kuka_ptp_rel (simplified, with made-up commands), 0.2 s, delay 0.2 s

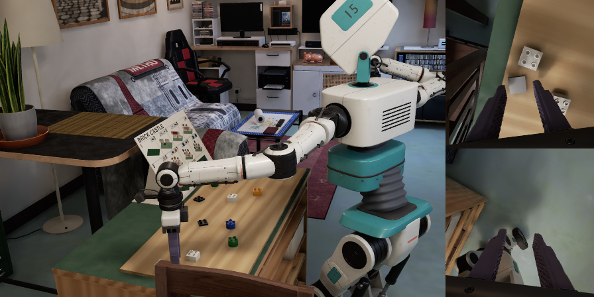R joints 134 92 -110 133 -74 108 -97, 280 -370 194, 0 0 -100, -63 -78 0, 44. L joints 97 113 -100 63 -91 86 4, 128 775 58, 0 0 -100, 81 -59 0, 44. Torso joints 328. Base. Camera -897 1406 803, 74 -59 -33, -64 -77 -4

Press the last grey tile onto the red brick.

R: PTP_REL {A1 0.01, A2 -0.05, A3 0.01, A4 0.01, A5 0.03, A6 -0.01, A7 0.05}
L: PTP_REL {A1 0.33, A2 -0.07, A3 -2.60, A4 -0.44, A5 0.98, A6 -2.05, A7 -0.72}
